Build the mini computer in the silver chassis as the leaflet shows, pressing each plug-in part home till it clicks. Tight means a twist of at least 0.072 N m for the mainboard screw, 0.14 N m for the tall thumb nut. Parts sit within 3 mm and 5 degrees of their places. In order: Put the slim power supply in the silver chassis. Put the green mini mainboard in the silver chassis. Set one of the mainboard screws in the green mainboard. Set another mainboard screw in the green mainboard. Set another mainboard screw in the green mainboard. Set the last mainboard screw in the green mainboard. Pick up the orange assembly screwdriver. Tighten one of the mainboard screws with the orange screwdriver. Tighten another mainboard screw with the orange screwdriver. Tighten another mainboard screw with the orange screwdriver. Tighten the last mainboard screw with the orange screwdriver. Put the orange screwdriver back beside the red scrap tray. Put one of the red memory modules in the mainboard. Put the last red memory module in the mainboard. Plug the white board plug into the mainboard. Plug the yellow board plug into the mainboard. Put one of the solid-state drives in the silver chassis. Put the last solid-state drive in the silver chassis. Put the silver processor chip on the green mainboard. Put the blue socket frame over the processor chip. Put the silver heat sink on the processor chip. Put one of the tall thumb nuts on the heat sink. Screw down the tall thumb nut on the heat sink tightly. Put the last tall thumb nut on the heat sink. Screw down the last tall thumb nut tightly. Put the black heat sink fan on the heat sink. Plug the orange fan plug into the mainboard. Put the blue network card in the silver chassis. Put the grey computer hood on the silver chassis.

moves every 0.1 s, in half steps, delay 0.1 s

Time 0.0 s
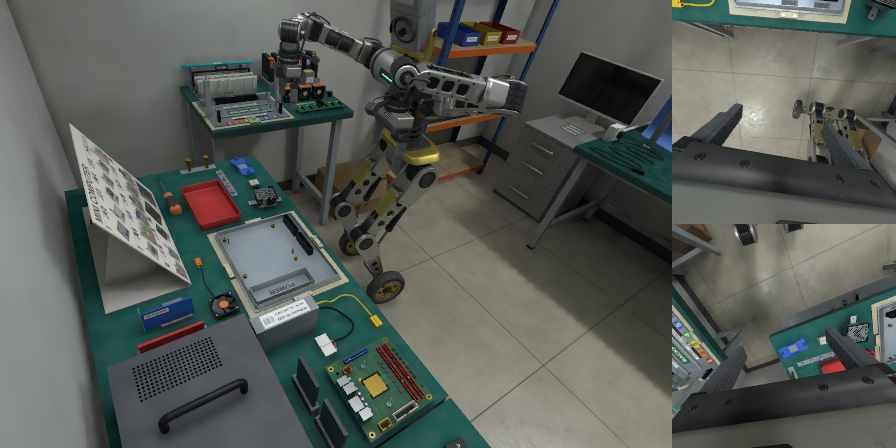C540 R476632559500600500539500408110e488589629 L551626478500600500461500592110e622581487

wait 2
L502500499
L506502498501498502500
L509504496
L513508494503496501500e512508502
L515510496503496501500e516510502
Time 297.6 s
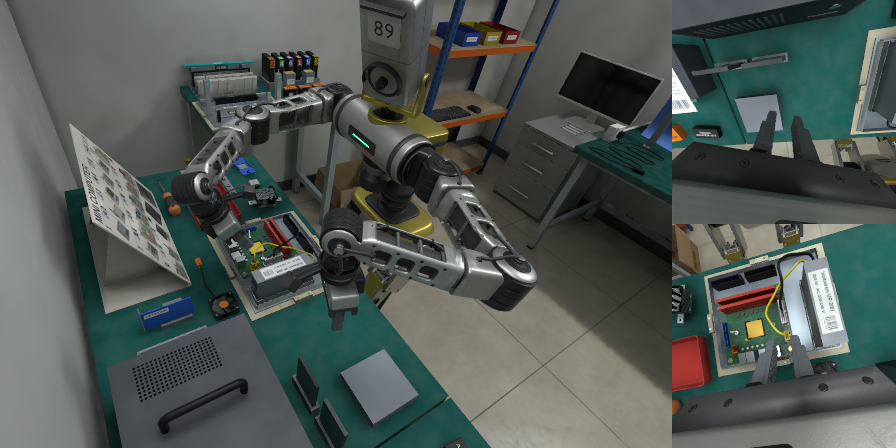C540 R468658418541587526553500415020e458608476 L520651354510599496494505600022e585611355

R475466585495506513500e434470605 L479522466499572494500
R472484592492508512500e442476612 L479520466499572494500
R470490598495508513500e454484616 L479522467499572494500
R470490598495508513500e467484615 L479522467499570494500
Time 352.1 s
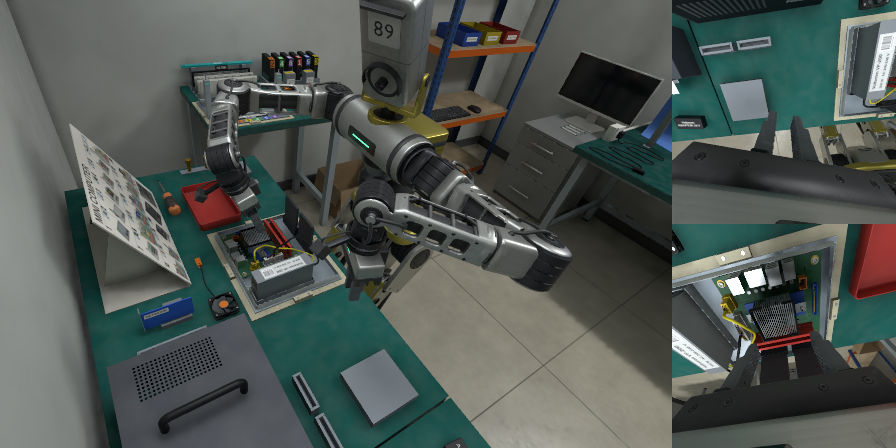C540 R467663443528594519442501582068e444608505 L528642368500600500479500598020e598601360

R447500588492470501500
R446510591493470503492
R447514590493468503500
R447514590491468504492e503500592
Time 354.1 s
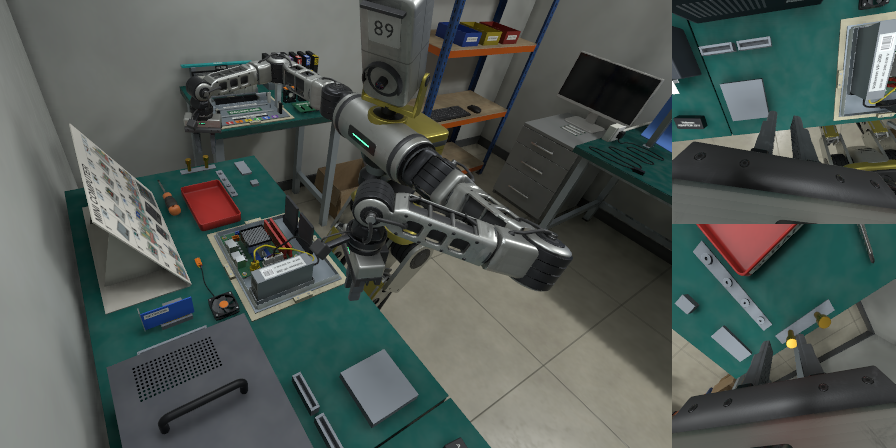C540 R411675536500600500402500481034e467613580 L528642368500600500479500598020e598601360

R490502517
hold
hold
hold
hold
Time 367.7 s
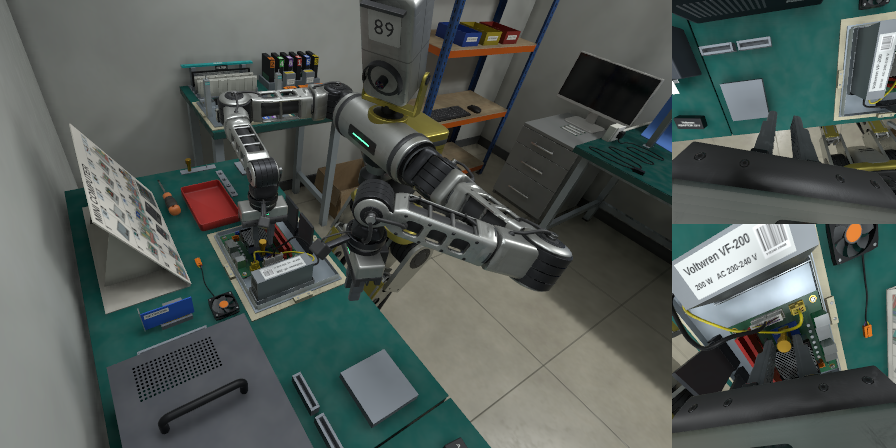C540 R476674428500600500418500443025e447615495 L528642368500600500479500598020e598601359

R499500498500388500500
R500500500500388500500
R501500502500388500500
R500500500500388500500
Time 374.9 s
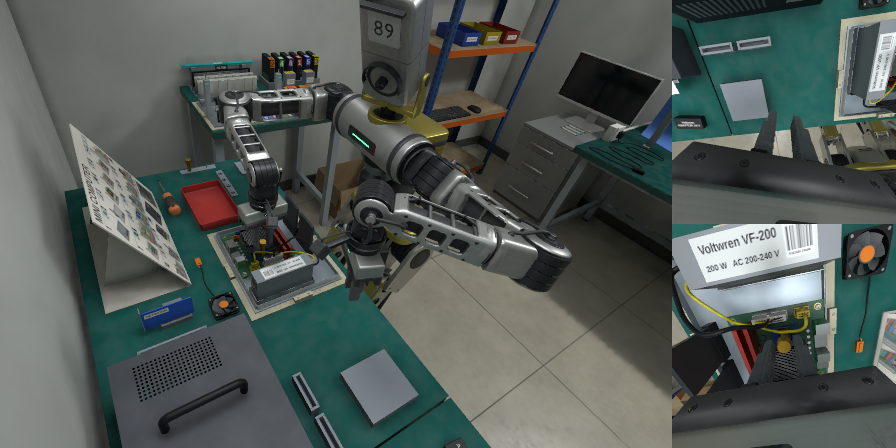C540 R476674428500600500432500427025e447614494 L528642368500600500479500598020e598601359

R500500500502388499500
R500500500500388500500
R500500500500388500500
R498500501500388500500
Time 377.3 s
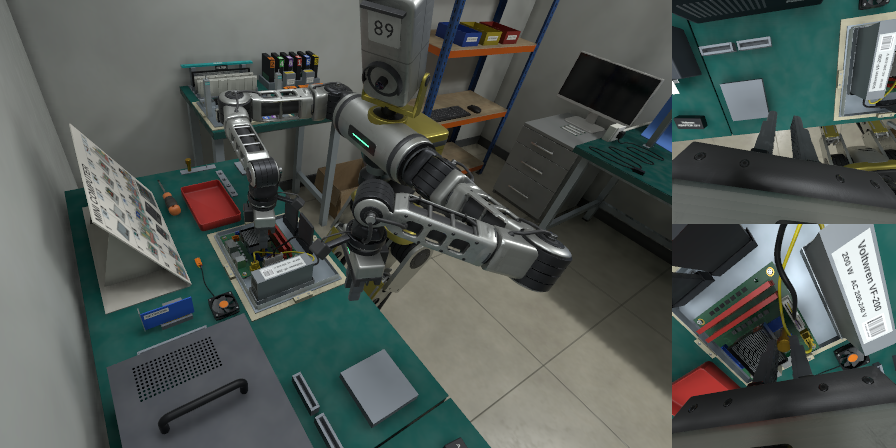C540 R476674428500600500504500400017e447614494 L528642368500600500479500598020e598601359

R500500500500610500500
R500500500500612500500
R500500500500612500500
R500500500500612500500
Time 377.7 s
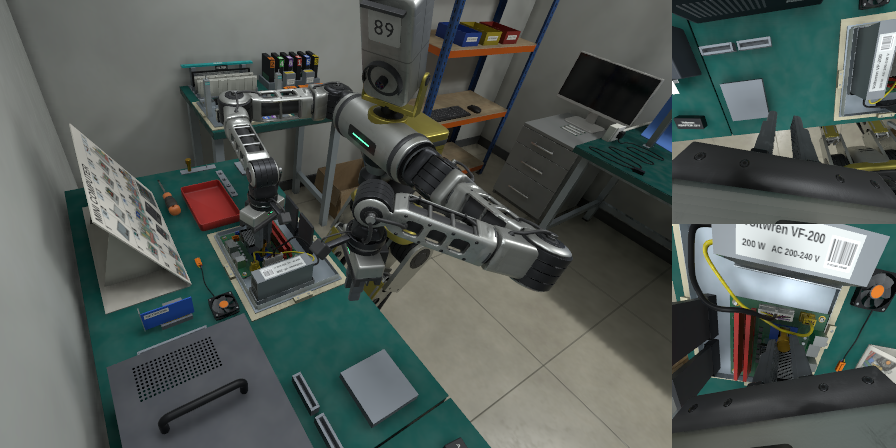C540 R476674428500600500429500430017e447615494 L528642368500600500479500598020e598601359

R500500500500612500500e500498500
R500500500500612500500
R500500500500612500500
R500500500500612500500
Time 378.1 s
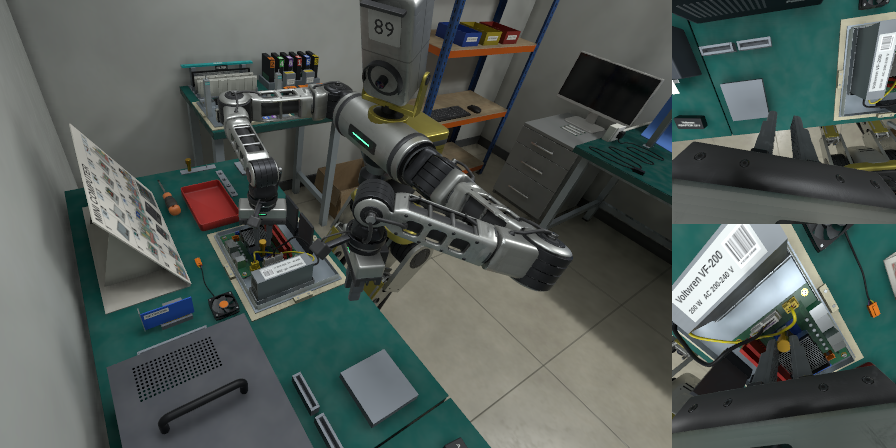C540 R476674428500600500400500506017e447615495 L528642368500600500479500598020e598601359

R500500500500612500500
R500500500500610500500
R500500500500610500500
R500500500500612500500e501498497
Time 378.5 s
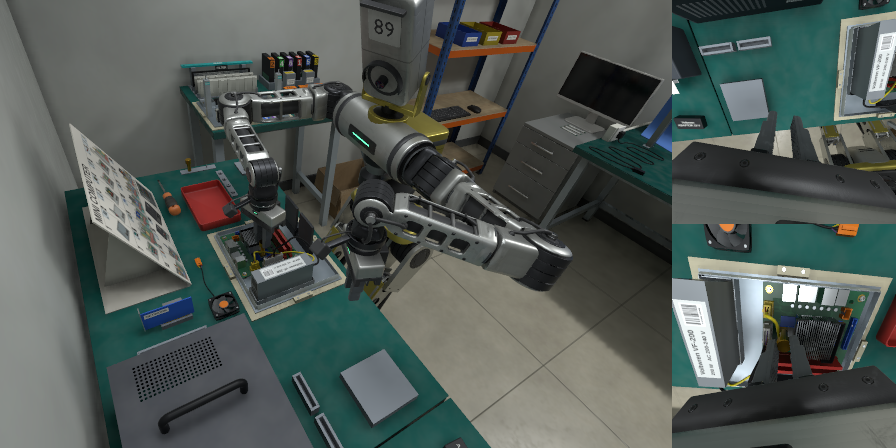C540 R476674428500600500437500578017e447616495 L528642368500600500479500598020e598601359

R500500500500612500500
R500500500500612500500
R500500500500612500500
R500500500500608500500
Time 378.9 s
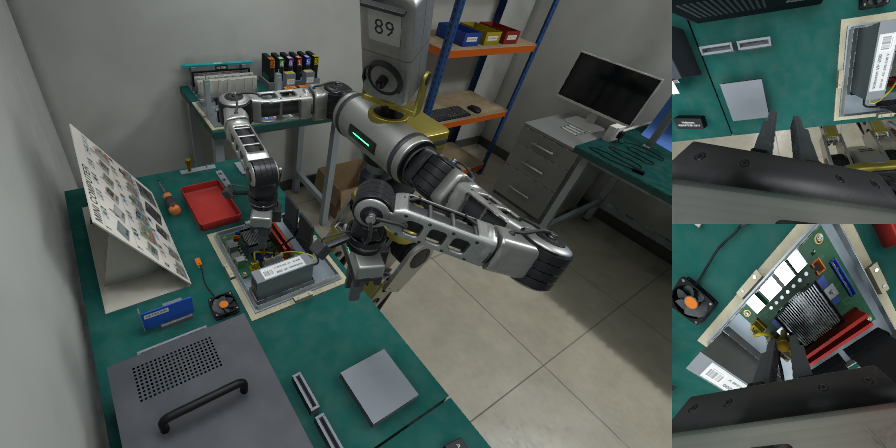C540 R476674428500600500515500599017e447616495 L528642368500600500479500598020e598601360

R500500500500594500500
R500500500500574500500
R500500500500542500500
hold
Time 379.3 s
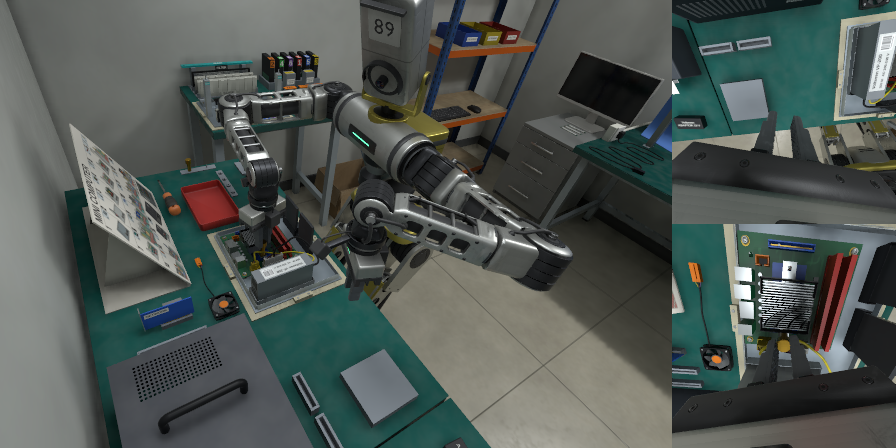C540 R476674428500600500571500571017e447617495 L528642368500600500479500598020e598601359

R500500500500502500500
hold
R500500500500500500510
R500500500500500500508
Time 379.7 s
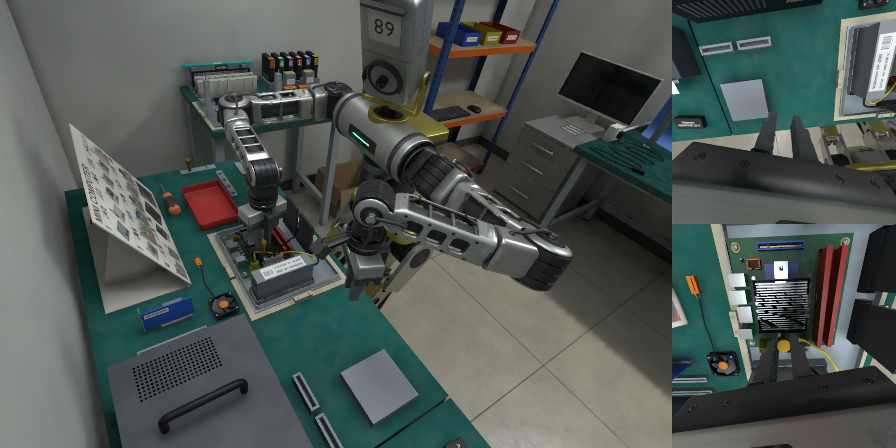C540 R476674428500600500572500569026e447617495 L528642368500600500479500598020e598601360

hold
hold
R500500500500496500500
R500500500500472500500
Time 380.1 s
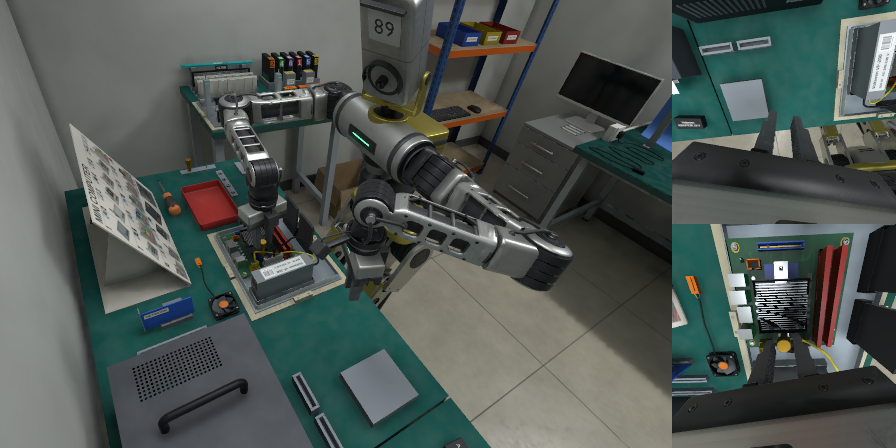C540 R476674428500600500572500570025e447617495 L528642368500600500479500598020e598601360

R500500500500442500500
R500500500500414500500
R500500500500398500500
R500500500500390500500
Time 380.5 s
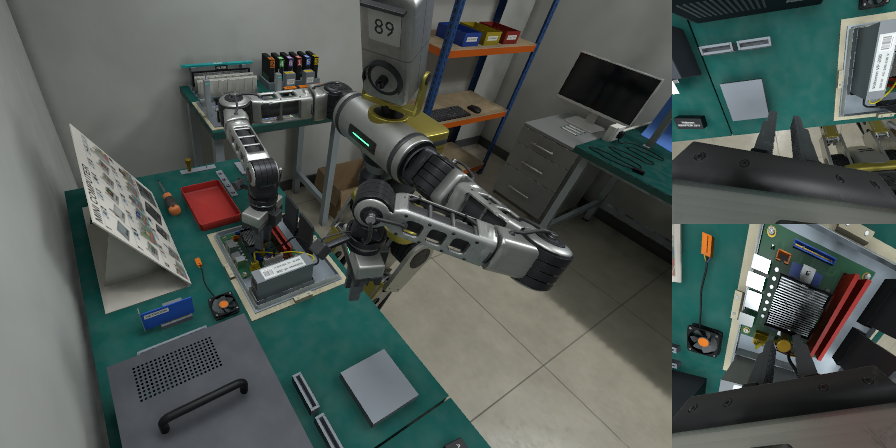C540 R476674428500600500521500598025e447616495 L528642368500600500479500598020e598601360

R500500500500388500500
R500500500500388500500
R500500500500390500500
R500502500500390500500
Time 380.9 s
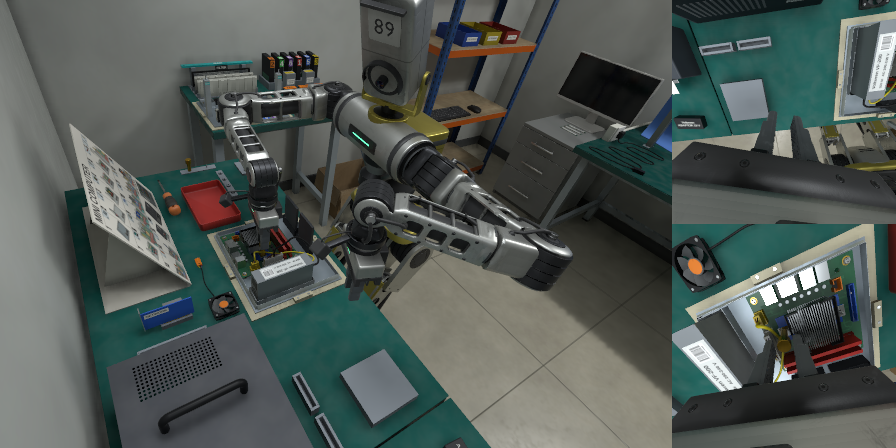C540 R476674428500600500442500582025e447616495 L528642368500600500479500598020e598601360

R500502500500388500500
R500500500500388500500
R500498500500388500500
R500500500500388500500
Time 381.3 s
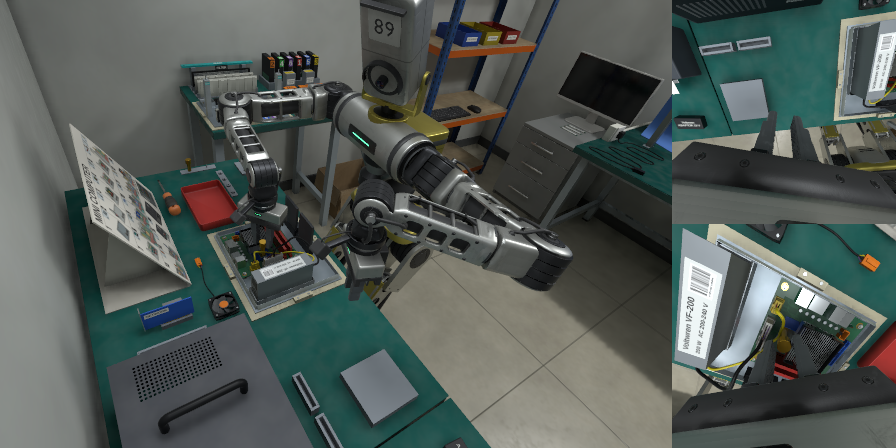C540 R476674428500600500401500512025e447615494 L528642368500600500479500598020e598601360

R500500500500388500500
R500500500500390500500
R500500500500390500500
R500500500500388500500
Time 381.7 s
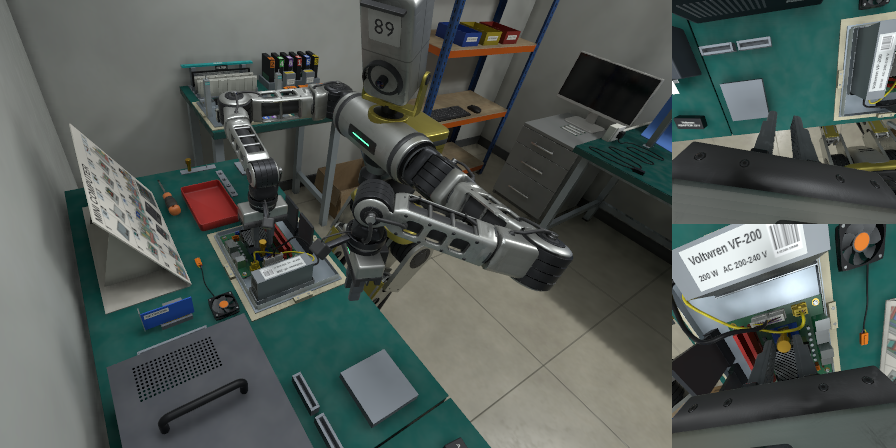C540 R476674428500600500424500435025e447615494 L528642368500600500479500598020e598601360

R500500500499388498500
R500500500499388498500
R500500500500388500500
R500500500500388500500
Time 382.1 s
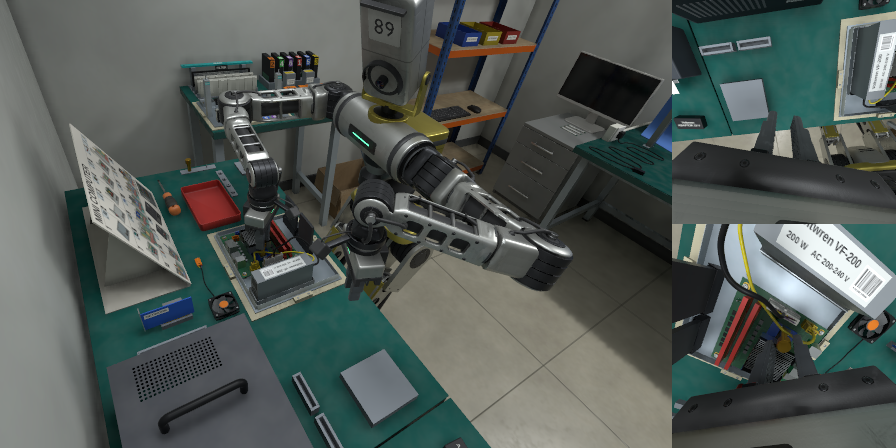C540 R476674428500600500498500400025e447614494 L528642368500600500479500598020e598601360

R500500500500390500500
R498500501500390500500
R500500500500392500500
R500500500500406500500
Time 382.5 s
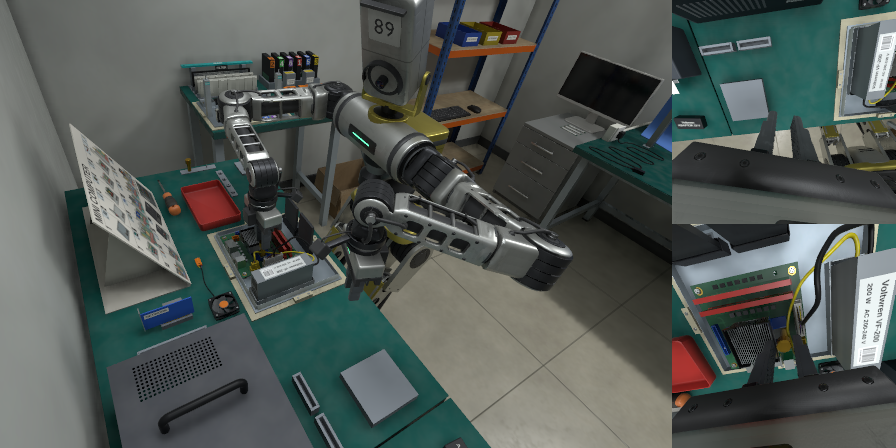C540 R476674428500600500572500431025e447614494 L528642368500600500479500598020e598601360

R500500500500426500500
R500500500500458500500
hold
R500500500500498500500
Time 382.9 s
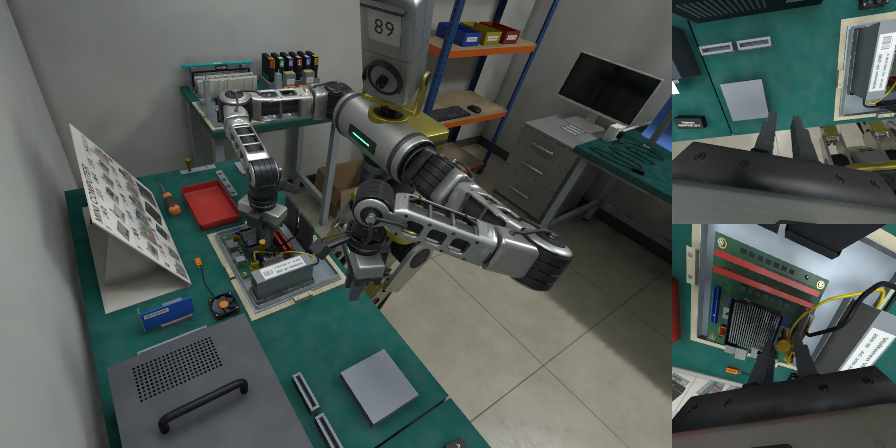C540 R476674428500600500591500460025e447614494 L528642368500600500479500598020e598601360

R500500500500500500492
hold
R500500500500500500492
hold
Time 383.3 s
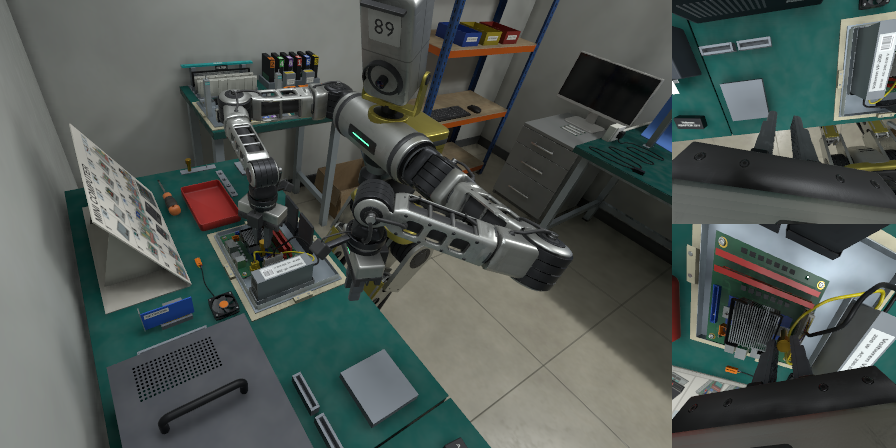C540 R476674428500600500592500460017e447614494 L528642368500600500479500598020e598601360

R500500500500504500500
R500500500500530500500
R500500500500558500492
R500500500500584500500
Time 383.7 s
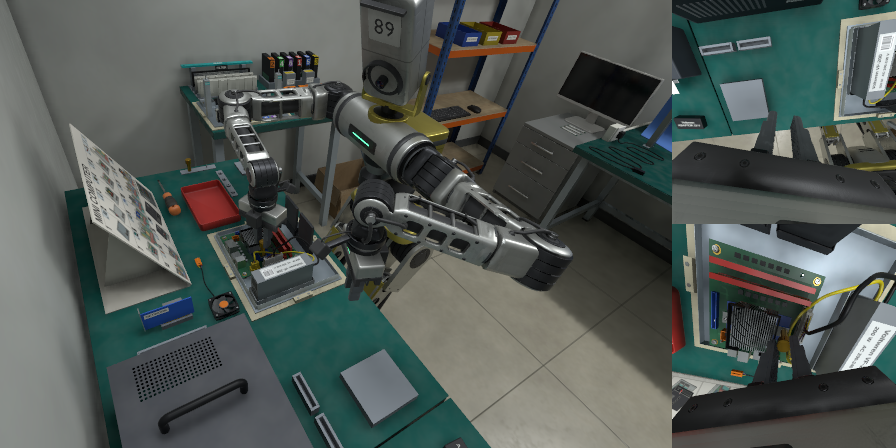C540 R476674428500600500581500441017e447614494 L528642368500600500479500598020e598601360

R500500500500602500500e499496498 Le498500501
R500500500500610500500
R500500500500612500500
R500500500500612500500
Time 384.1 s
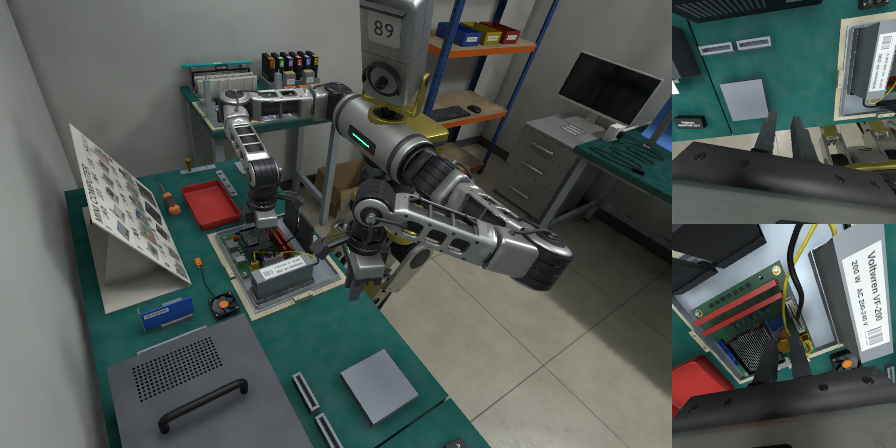C540 R476674428500600500514500401017e447614494 L528642368500600500479500598020e598601360

R500500500500612500500
R500500500500612500500
R500500500500612500500
R500500500500610500500
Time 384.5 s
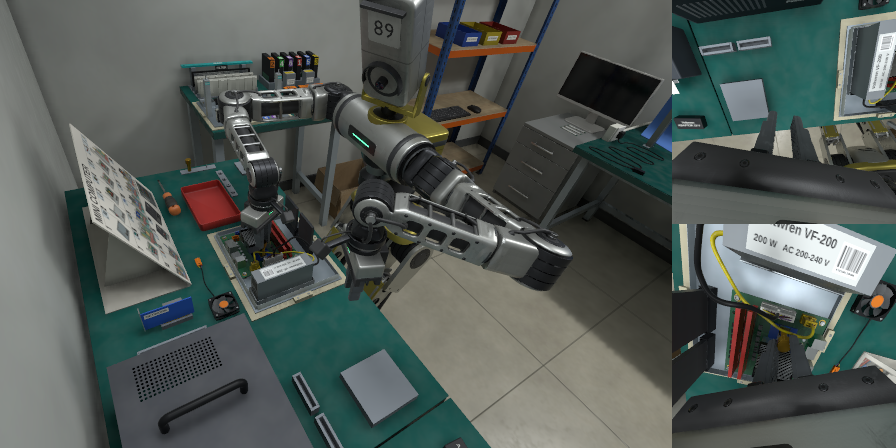C540 R476674428500600500436500423017e447614494 L528642368500600500479500598020e598601360

R500500500500610500500
R500500500500612500500
R500500500500612500500
R500500500500612500500e501496497
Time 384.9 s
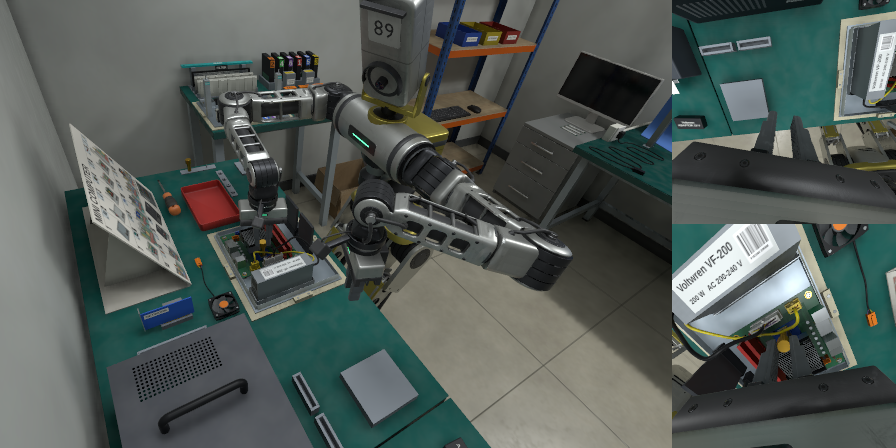C540 R476674428500600500400500495017e447615494 L528642368500600500479500598020e598601360

R500500500500612500500
R500500500500612500500
R500500500500612500500
R500500500500612500500
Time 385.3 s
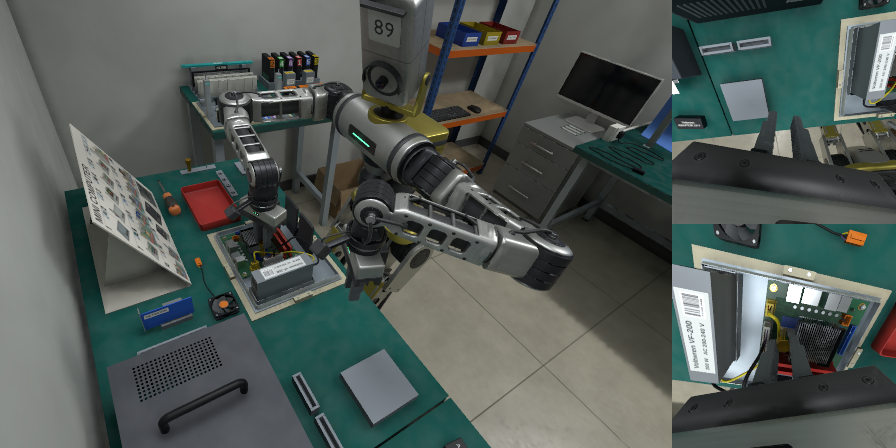C540 R476674428500600500429500571017e447615494 L528642368500600500479500598020e598600360

R500500500500612500500
R500500500500610500500
R500500500500610500500
R500500500500612500500
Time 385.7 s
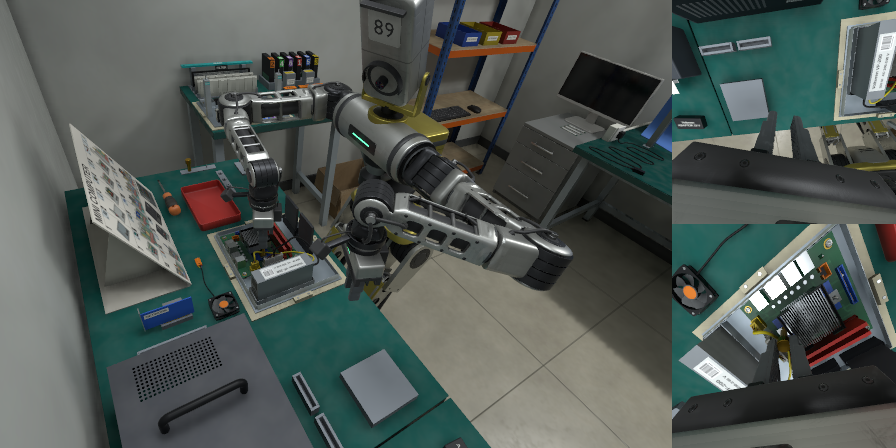C540 R476674428500600500505500600017e447616494 L528642368500600500479500598020e598601360

R500500500500610500500
R500500500500594500500
R500500500500574500500e500496500
R500500500500542500500
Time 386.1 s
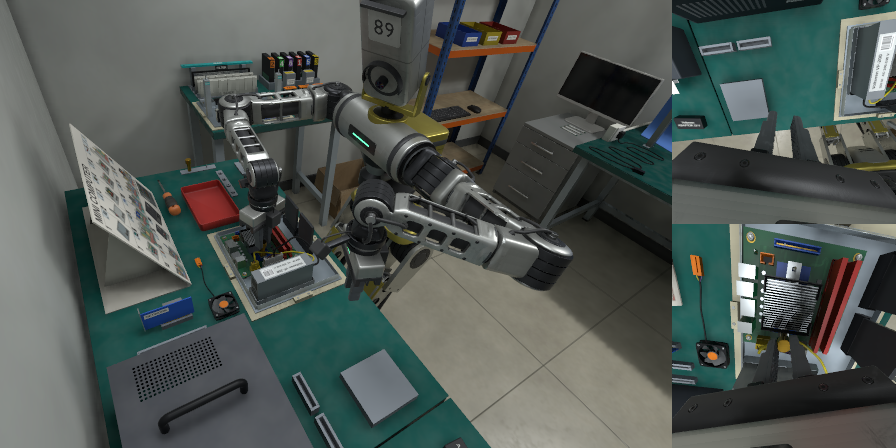C540 R476674428500600500568500573017e447617495 L528642368500600500479500598020e598600360

R500500500500514500500
hold
hold
R500500500500500500510
R500500500500500500508
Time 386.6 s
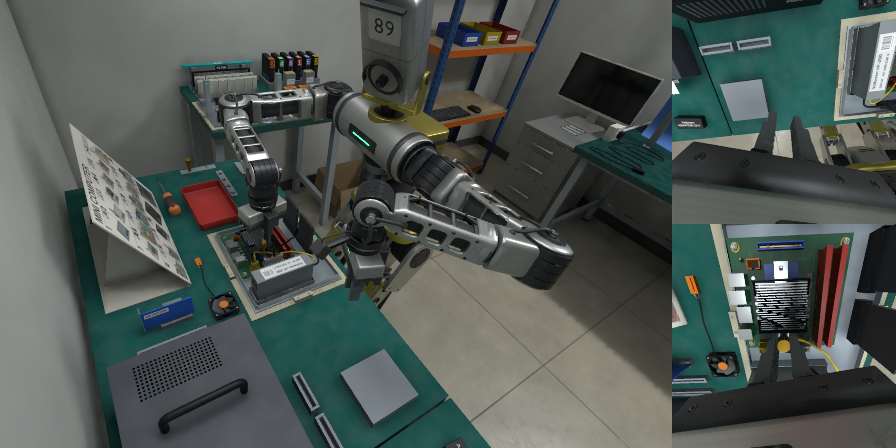C540 R476674428500600500572500569017e447616495 L528642368500600500479500598020e598600360

hold
hold
R500500500500486500500
R500500500500462500500
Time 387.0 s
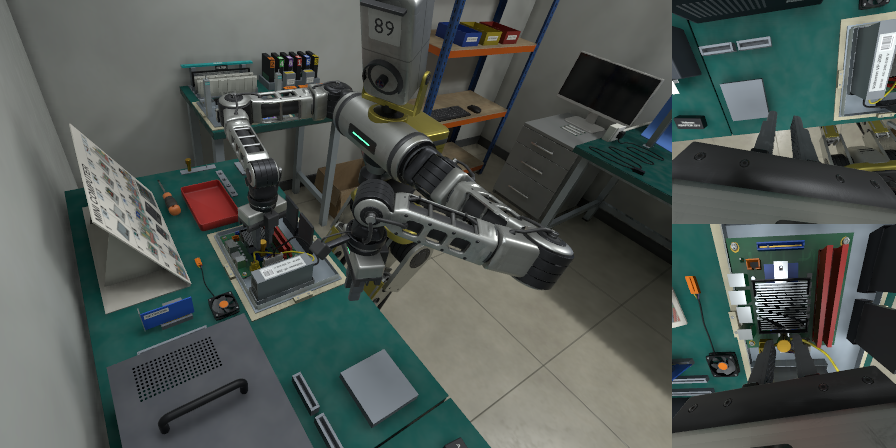C540 R476674428500600500572500570025e447616495 L528642368500600500479500598020e598600360

R500500500500436500500
R500500500500412500500
R500500500500396500500
R500500500500390500500
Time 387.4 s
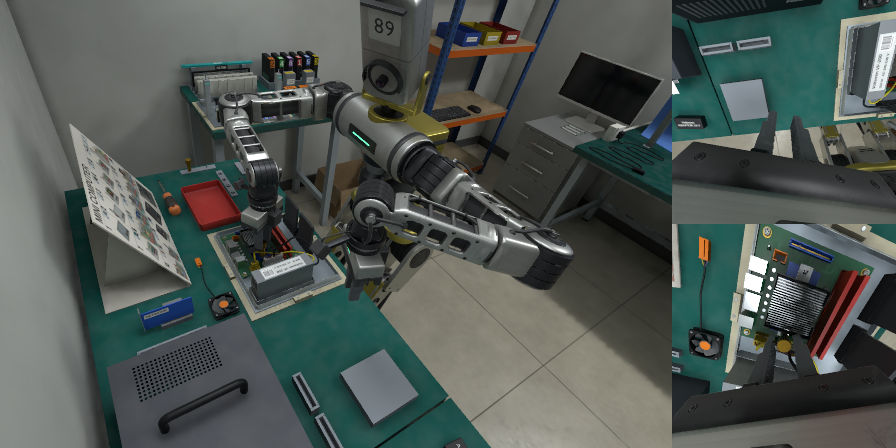C540 R476674428500600500526500597025e447616494 L528642368500600500479500598020e598600360

R500500500500390500500
R500500500500392500500
R500500500500392500500
R500500500500390500500
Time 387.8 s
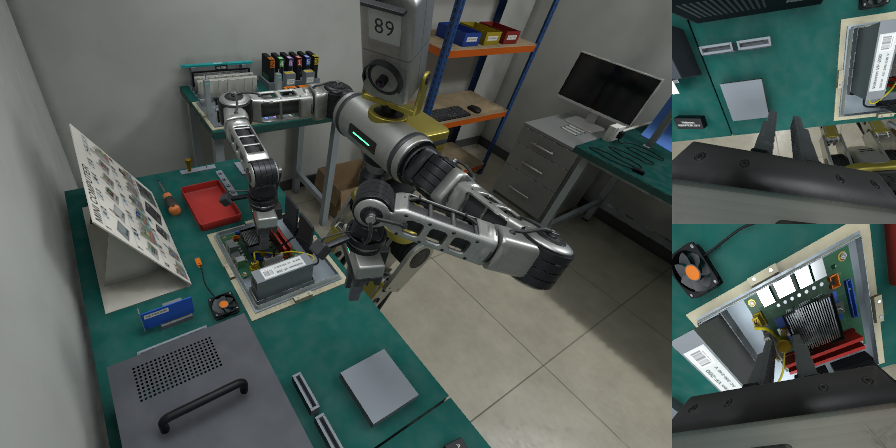C540 R476674428500600500447500585025e447615494 L528642368500600500479500598020e598600360

R500500500500390500500
R500500500500392500500
R500500500500392500500
R500500500500390500500
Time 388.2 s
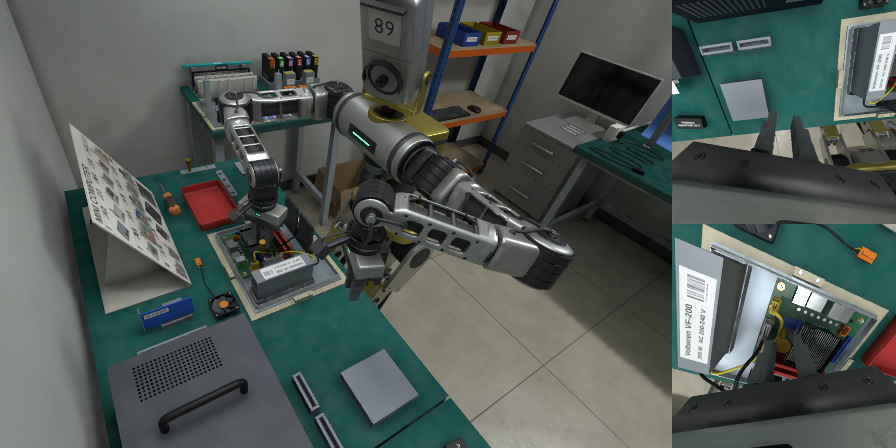C540 R476674428500600500402500520025e447615494 L528642368500600500479500598020e598600360

R500500500500390500500
R500500500499390498500
R500500500499392498500
R500500500500392500500
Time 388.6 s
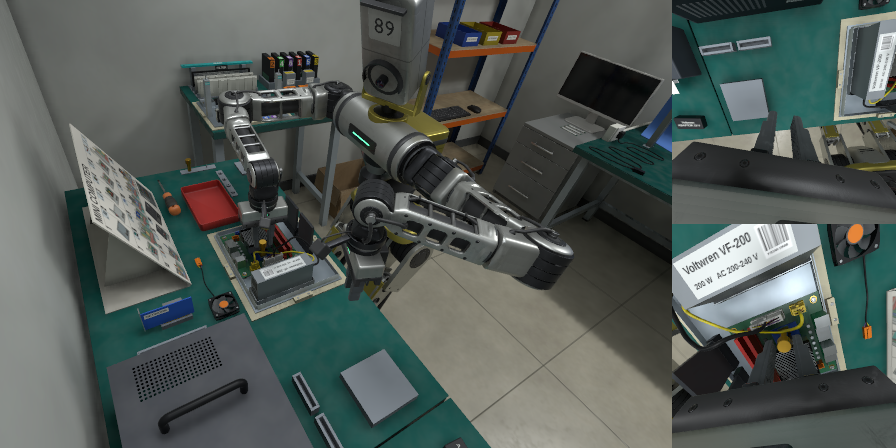C540 R476674428500600500419500442025e447614494 L528642368500600500479500598020e598600360

R500500500500390500500
R500500500500390500500
R498500501500392500500
R500500500500392500500
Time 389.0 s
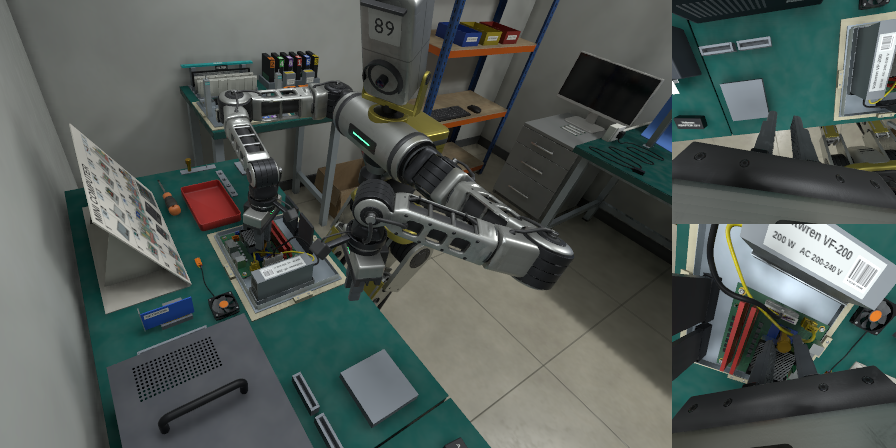C540 R476674428500600500487500401025e447614494 L528642368500600500479500598020e598600360

R500500500500390500500
R500500500500390500500
R500500500500392500500
R500500500500392500500
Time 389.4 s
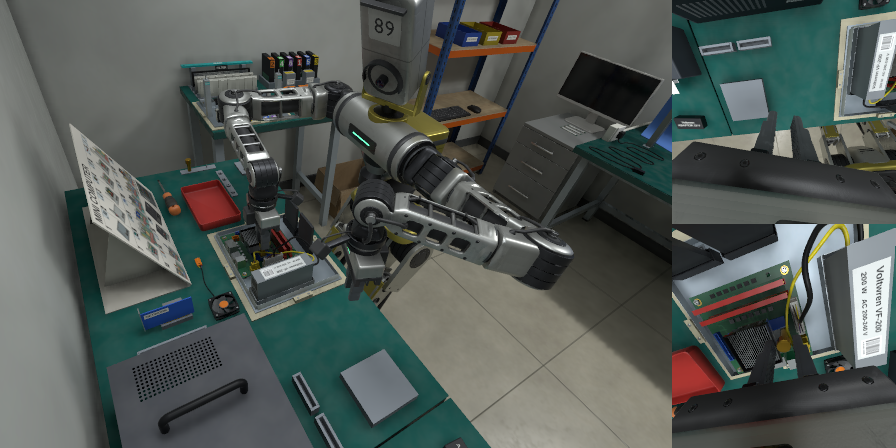C540 R476674428500600500563500423025e447614494 L528642368500600500479500598020e598600360

R500500500500390500500
R500500500500390500500
R500500500500402500500
R500500500500422500500
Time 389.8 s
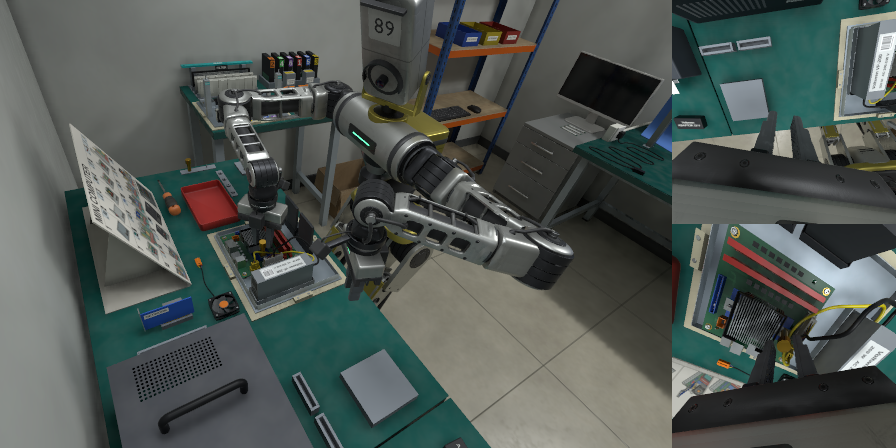C540 R476674428500600500600500492025e447613494 L528642368500600500479500598020e598600360

R500500500500450500500
R500500500500478500500
hold
hold
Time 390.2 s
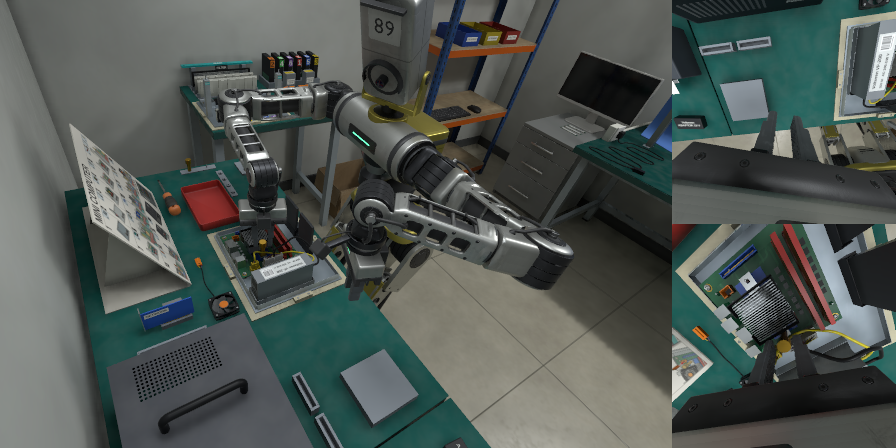C540 R476674428500600500597500523025e447613494 L528642368500600500479500598020e598600360

R500500500500500500492
hold
R500500500500500500492
hold
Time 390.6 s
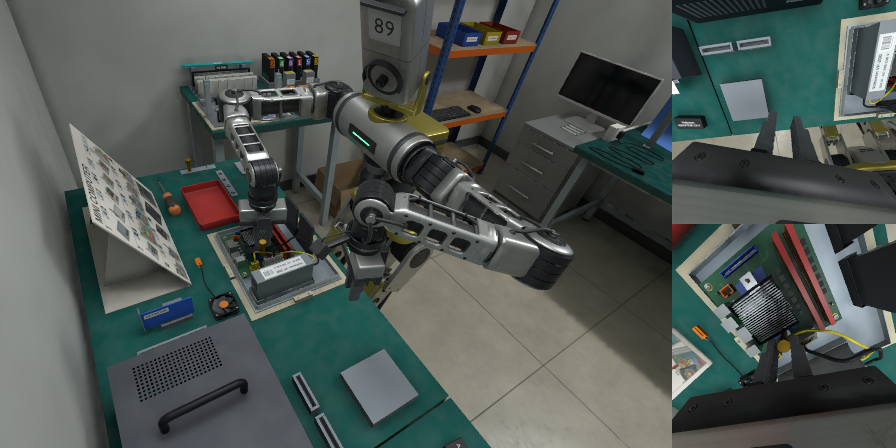C540 R476674428500600500597500523017e447613494 L528642368500600500479500598020e598600360

R500500500500500500493
hold
R500500500500516500500
R500500500500544500500
R500500500500572500500
